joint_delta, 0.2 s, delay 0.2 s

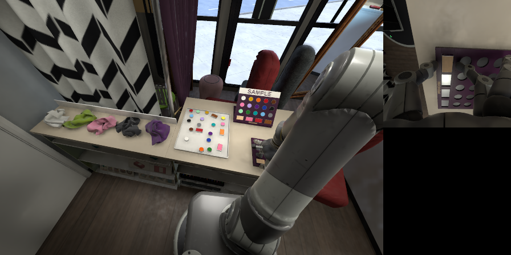R joints 23 21 -9 132 0 31 -39, 400 -201 35, 2 0 -100, 99 -11 2, 40, tips 0 -33 176, 30 123 159, 0 30 178, -30 121 161. Torso joints 758. Base. Camera 15 164 771, 62 6 -78, 10 -99 0

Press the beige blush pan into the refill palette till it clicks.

R495496504470499524499501i500502499m500500500r500504496
